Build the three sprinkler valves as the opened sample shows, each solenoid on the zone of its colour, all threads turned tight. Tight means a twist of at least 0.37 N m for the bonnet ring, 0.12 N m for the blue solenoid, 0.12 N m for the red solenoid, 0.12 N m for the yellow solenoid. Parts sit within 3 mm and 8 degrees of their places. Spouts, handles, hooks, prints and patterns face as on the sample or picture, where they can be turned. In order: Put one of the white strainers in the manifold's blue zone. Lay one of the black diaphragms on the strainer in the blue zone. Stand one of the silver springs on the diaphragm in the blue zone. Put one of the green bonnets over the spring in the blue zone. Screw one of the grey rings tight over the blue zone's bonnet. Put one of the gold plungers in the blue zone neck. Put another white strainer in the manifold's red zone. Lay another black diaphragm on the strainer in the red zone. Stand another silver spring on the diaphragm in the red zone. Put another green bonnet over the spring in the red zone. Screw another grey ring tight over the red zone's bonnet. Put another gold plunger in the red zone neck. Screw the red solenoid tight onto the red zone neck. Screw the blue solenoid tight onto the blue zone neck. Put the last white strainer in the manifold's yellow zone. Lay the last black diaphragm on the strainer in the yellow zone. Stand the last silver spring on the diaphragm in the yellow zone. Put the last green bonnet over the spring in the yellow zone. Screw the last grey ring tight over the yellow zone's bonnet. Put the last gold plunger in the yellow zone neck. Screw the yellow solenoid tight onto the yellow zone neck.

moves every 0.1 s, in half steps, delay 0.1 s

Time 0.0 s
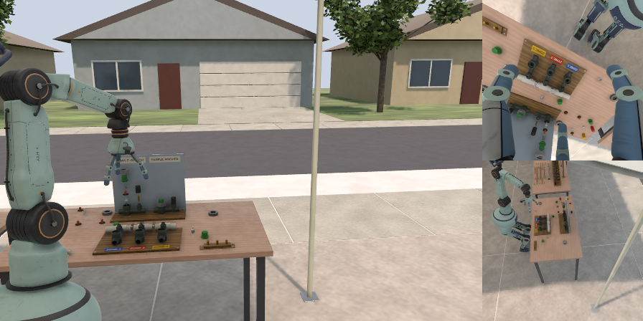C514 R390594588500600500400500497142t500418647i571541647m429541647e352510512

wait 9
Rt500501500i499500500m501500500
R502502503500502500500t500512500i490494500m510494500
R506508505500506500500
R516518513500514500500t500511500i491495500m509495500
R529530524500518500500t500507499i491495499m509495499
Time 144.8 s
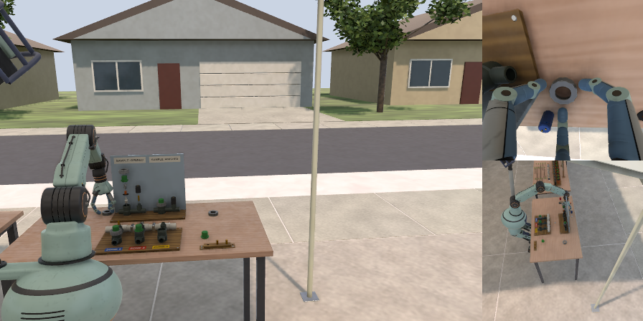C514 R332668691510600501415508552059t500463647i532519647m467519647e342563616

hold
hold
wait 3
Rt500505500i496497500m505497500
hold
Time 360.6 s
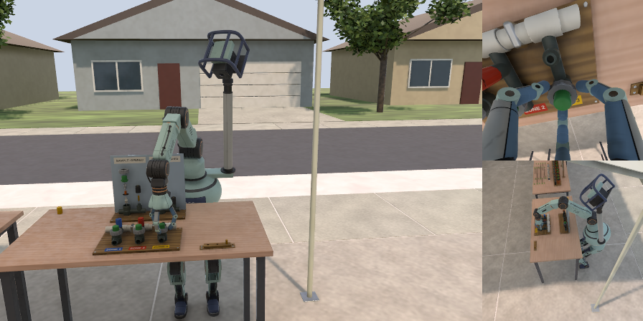C514 R416656608500600500575500434047t500469646i527516646m473516647e425551685

R500500500500564500500t500501500i499499500m501498500
R500500500500576500500t500506498i492495497m508494497
R498500501500590500500t500513496i486492494m515490494
R498500501500596500500t500516494i482490491m519488491
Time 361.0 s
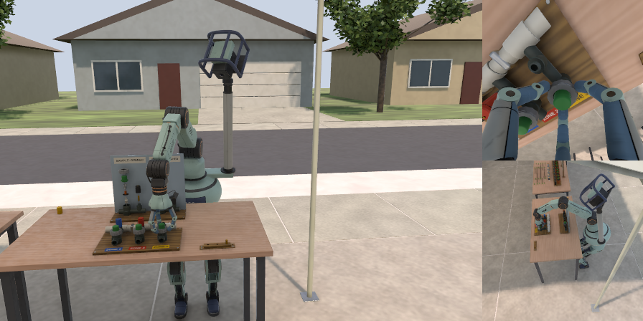C514 R416656608500600500529500404044t500470646i526514647m475516647e425551685

R500500500500598500500i482490492
R501500502500596500500t500514495m517488492
R501500502500596500500i482491492
R500500500500596500500
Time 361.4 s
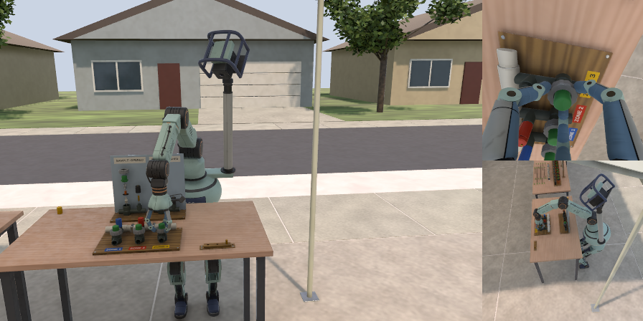C514 R416657608500600500457500410042t500471646i525514646m476516646e425552685

R500500500500596500500m517487492
R501500502500596500500
R501500502498596501500
R500500500498596501500
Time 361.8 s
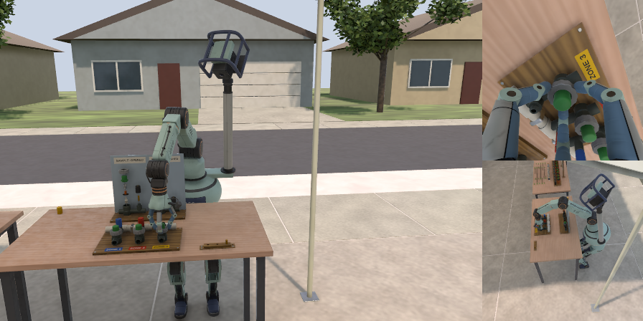C514 R416657608500600500412500452042t500471646i525514646m476516646e425552684

R500500500500594500500
R500500500500586500500i480494492m515485492
R500500500500578500500
R502500499500562500500i478497492m511482492
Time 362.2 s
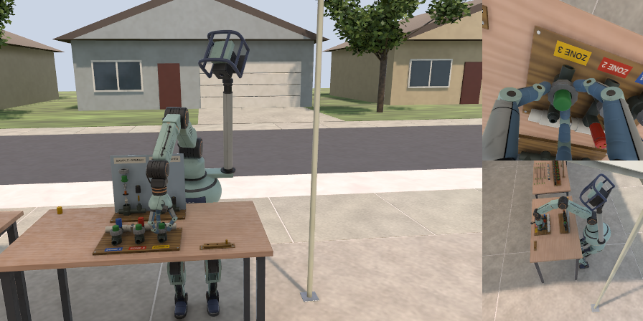C514 R416657609500600500403500526042t500471646i528511646m479519646e425552685

R499498498498550501500i476499492m509480493
R499498498498536501500i475502492m507478493
R499500498500524500500i474504492m507476492
R499500498500516500500i474506492m506474492
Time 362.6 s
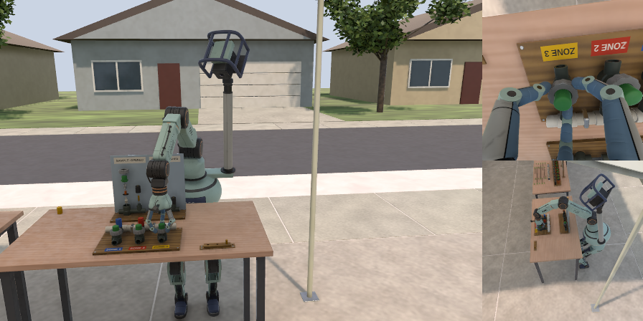C514 R417657608500600500416500554042t500471646i529508646m481521645e425552685

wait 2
Rt501510496i481502494m508481494
Rt500503499i494500499m503495499
Rt500499500i501501500m499500500
Rt500497500i502503500m496501500
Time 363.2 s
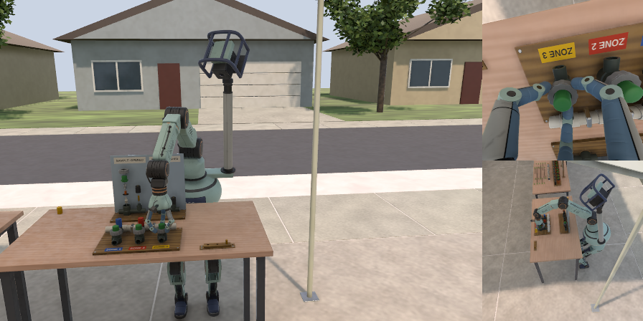C514 R416657608500600500418500557043t500470646i529506645m482523645e425552685

Rt500495500i504505500m494501500
Rt500493500i505507500m491501500
Rt500496500i502508501m490497501
Ri500507501m492495501
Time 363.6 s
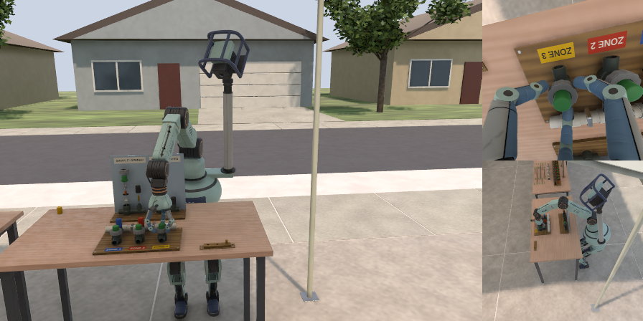C514 R416657608500600500419500558052t500466646i532510646m476524646e425552685

R500498500i498505501
R500494500
R500488500500498500500i499502500m499499500
R503472500500492500500
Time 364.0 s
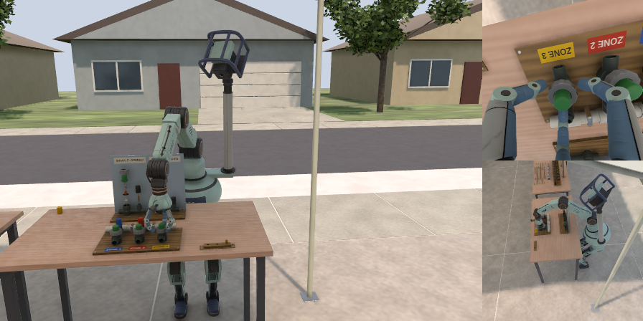C514 R416656608500600500419500558057t500464646i532517647m469519646e425551685

R507456500500484500500
R520442498500470500500
R537440493500456500500
R563454489500438500500
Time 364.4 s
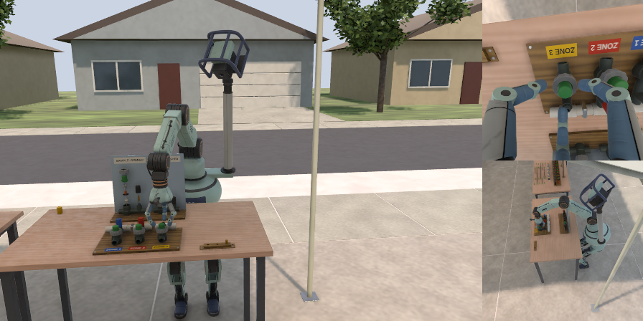C514 R419646608500600500410500543057t500464646i531518646m468519646e427546688

R587476485502422499500
R602498481502410499500
R609516481500404500500
R609526481500404500500
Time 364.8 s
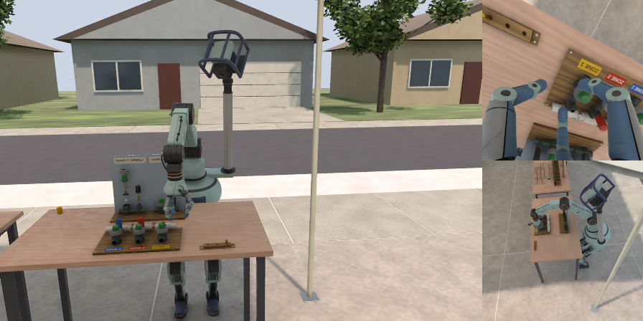C514 R436641605500600500400500492057t500464646i531518646m468519646e434548687

R610530483500402500500
R608532482500402500500
R609534481502400499500
R602534481500408497500
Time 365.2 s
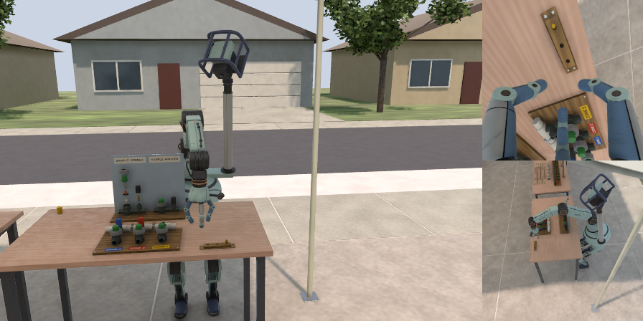C514 R463648601499600500439500421057t500464646i531518646m468519646e448561681

R594538484499416498500
R572536488499432498500
R552532490499446498500
R527522496500464500500
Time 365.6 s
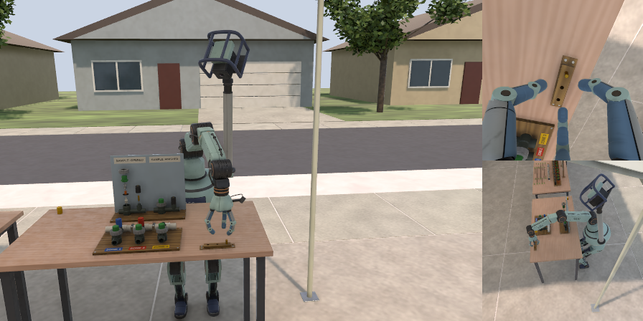C514 R482656598500600500493500400057t500464646i531518646m468519646e457573678

R509514499500478500500
hold
hold
R500500500
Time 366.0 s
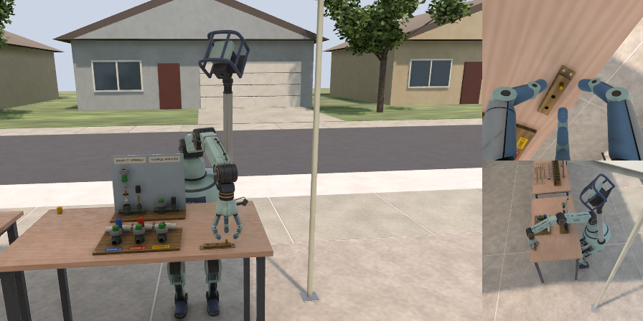C514 R484659597500600500508500400057t500464646i531518646m468519646e457575678

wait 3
R500502500t500511500i490494500m510494500
R498506501
R498514501t500511500i490494500m510494500
R498520504t500511500i490494500m510494500
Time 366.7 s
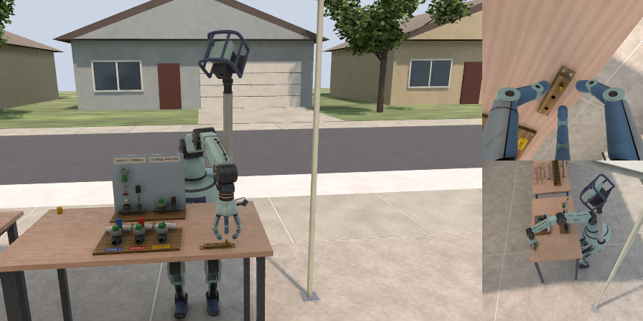C514 R484660597500600500507500400043t500471646i526515647m474515647e457575678

R500524503t500503499i496497498m504497498
R500520500t500503500i497498500m503498500
R500514500t500502500i497498499m503498499
R500508500t500508498i490495497m510495497
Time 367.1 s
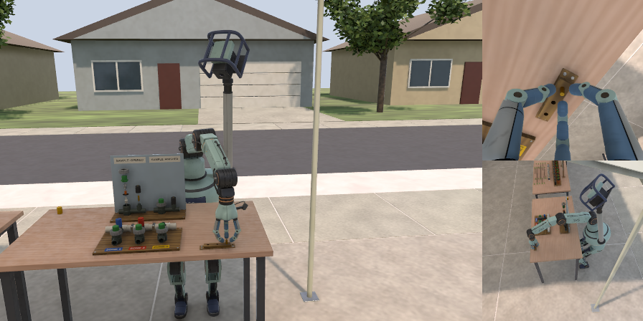C514 R484664598500600500507500400026t500479646i518510646m482510646e457577677

R500504500t500501500i499499500m501499500
Rt500505498i493496497m507496497
Rt500497502i503502502m497502502
Rt500503499i496498498m504498498
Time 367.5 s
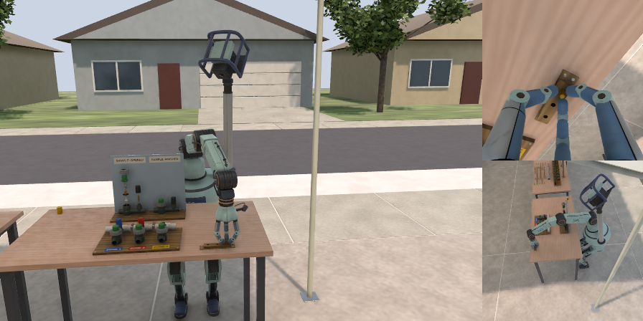C514 R484665598500600500507500400013t500484645i512507644m488507644e457577677

Rt500507497i490495495m509495495
Rt500499501i503502502m498501502
Rm495503503
Rt500494503i508505504m492504504
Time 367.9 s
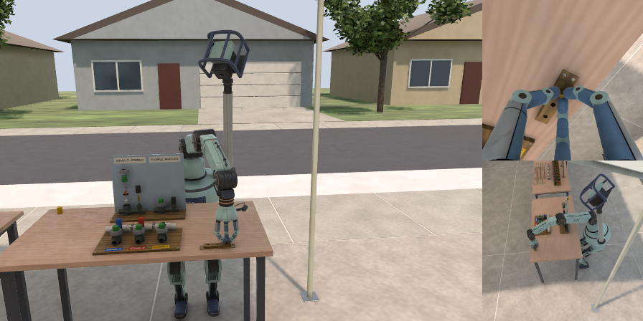C514 R484665598500600500507500400009t500486645i510506644m490506644e457577677

Rt500498501i504502502m496502502
hold
hold
hold
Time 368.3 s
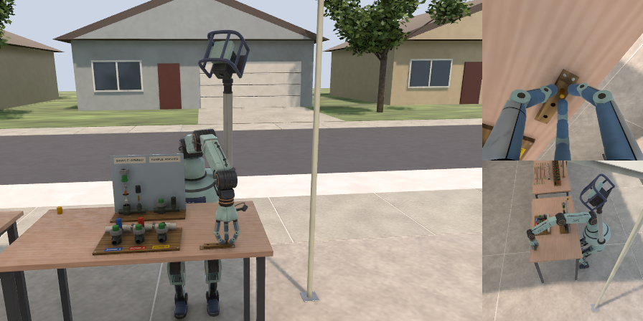C514 R484665598500600500507500400021t500482647i516509647m484509647e457577677

hold
hold
Rt500505500i494497500m505497500
hold
Rt500505500i494497499m506497499
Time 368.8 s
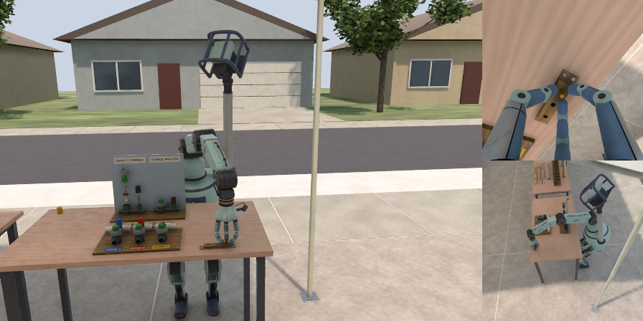C514 R484665598500600500507500400020t500483647i516509647m484509647e457577677

Rt500505500i494496499m506497499
Rt500505500i495497500m505497500
Rt500505500i495497500m504497500
Rt500502499i497498498m503498498
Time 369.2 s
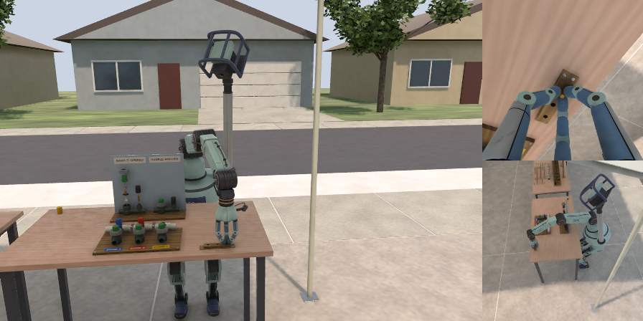C514 R484665598500600500507500400006t500489647i509505648m491506648e457577677

Rt500503497i495497496m505497496
R500500500
R500496500i496498497m504498497
R500488500
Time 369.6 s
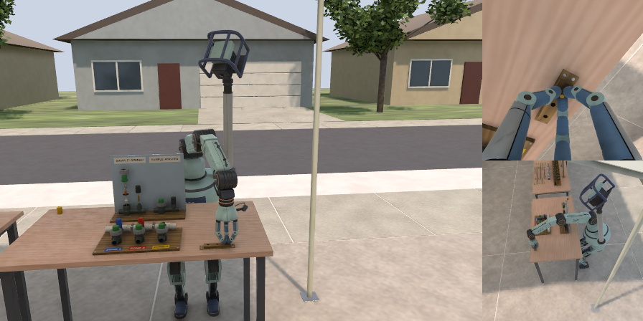C514 R484665598500600500507500400005t500489646i508505647m491505646e457577677

R498476501
R489466505
R468460513
R443460521
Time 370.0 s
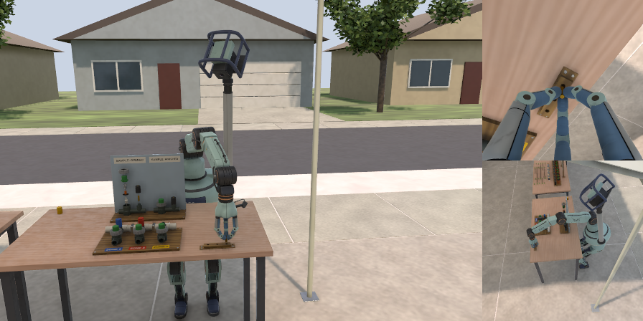C514 R482659599500600500507500400005t500489646i508505646m491505646e455570679

R420464530
R405470536
R397474539
R396480540
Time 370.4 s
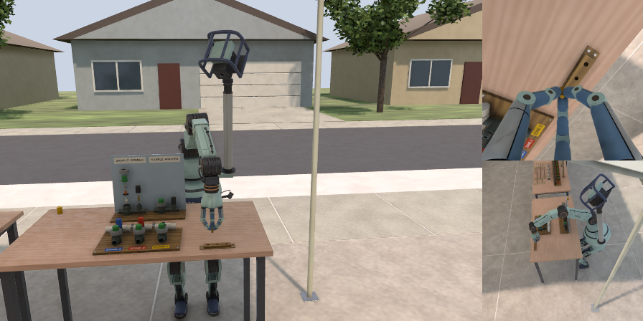C514 R466653604500600500507500400005t500489646i508505646m491505646e448557683

R396482540
R396480540
R394480541
R396484540
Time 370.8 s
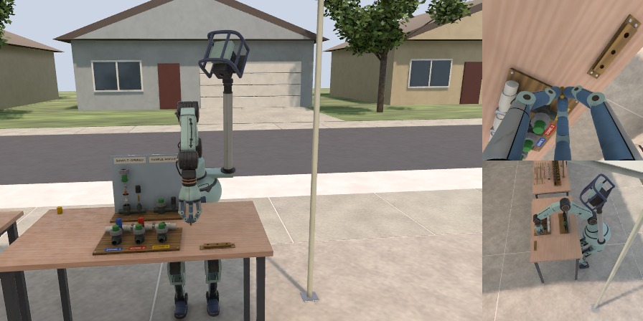C514 R443648613500600499507499400005t500489646i508505646m491505646e437544690

R401490536
R411496534
R430504525
R453510516
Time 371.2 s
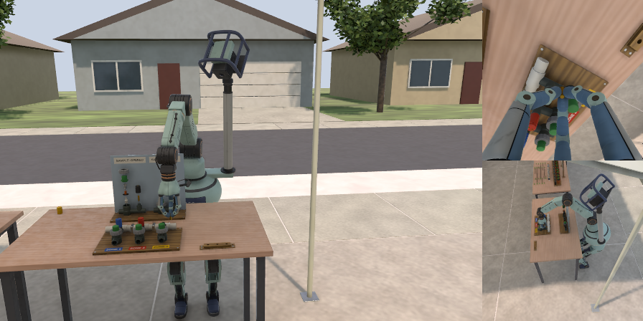C514 R420646622500600500507500400005t500489646i508505646m491505646e427537696

R477512509
R494508502
hold
hold
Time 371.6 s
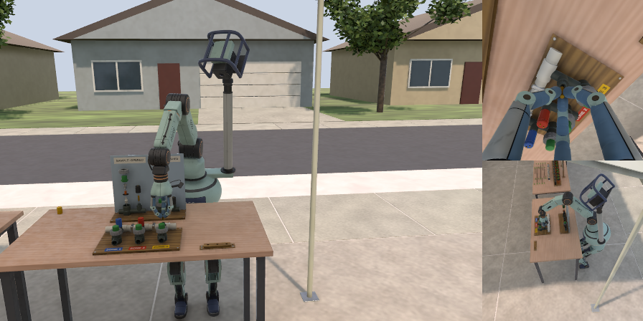C514 R415648623500600500507500400005t500489646i508505646m491505646e426537696

R500500500
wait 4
R500502500
R499504498
R499510498
R499516498
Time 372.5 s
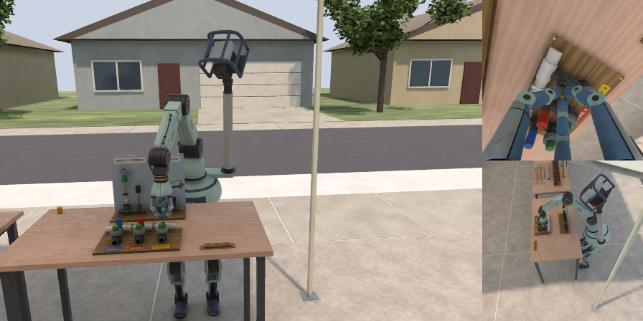C514 R415649623500600500507500400005t500489646i508505646m491505646e425538696

R499518498
R500516500500498500500
R500510500
R500506500
